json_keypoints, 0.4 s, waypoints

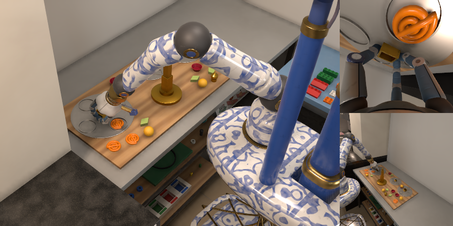R 553 311 33, 51 8 -86, -15 99 1, 27, tips 0 -46 150, 6 6 147, -8 6 148. Base. Camera -419 944 1188, 50 -51 -71, -69 -72 4
{"arm": {"points": [491.5, 301.0, 136.3, 556.1, 287.7, 33.3, 548.9, 334.6, 33.6], "thumb": [0.0, -46.2, 150.2], "index": [6.3, 6.0, 147.4], "middle": [-8.2, 5.9, 147.6]}, "base": [0.0, 0.0, 0.000]}

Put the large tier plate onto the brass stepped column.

{"arm": {"points": [491.9, 302.0, 134.3, 555.3, 296.0, 31.3, 550.2, 328.6, 31.6], "thumb": [0.0, -28.6, 153.6], "index": [9.5, 0.0, 145.3], "middle": [-3.4, -0.8, 143.1]}, "base": [0.1, 0.1, 0.000]}
